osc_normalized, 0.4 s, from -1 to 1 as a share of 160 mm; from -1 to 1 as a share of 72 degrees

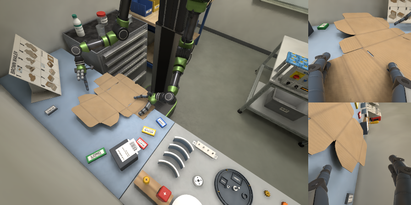R 624 -211 961, 54 80 -26, 15 21 97, 126, tips 0 -75 146, 12 74 146, -12 74 146. L 482 145 868, 77 -51 -38, -57 -82 -7, 126, tips 0 76 145, 12 -74 146, -12 -74 146. Base. Camera 895 521 1711, -49 -29 -82, -59 80 7

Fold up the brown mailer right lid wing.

[0.206, 0.027, -0.070, 0.009, -0.008, 0.058, -1.00, 0.000, 0.000, 0.000, 0.000, 0.000, 0.000, 0.000, 0.000, 0.000, 0.003, -0.002, -0.001, 0.000, 0.000, 0.000, -1.00, 0.000, -0.006, 0.005, 0.000, 0.000, 0.000, 0.000, 0.000, 0.000, 0.000, 0.000, 0.000]
